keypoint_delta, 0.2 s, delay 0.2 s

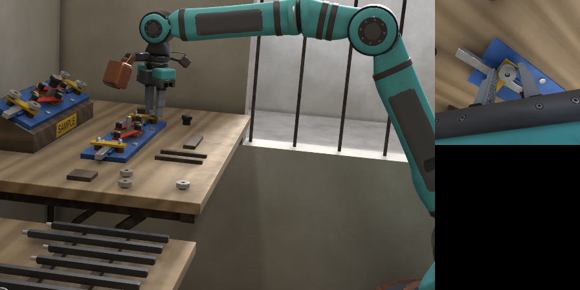R -143 400 1913, 0 100 0, 66 0 -75, 35. Camera 447, 2 24 97, 100 -7 0

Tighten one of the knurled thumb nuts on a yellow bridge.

R500500500483500447518500554
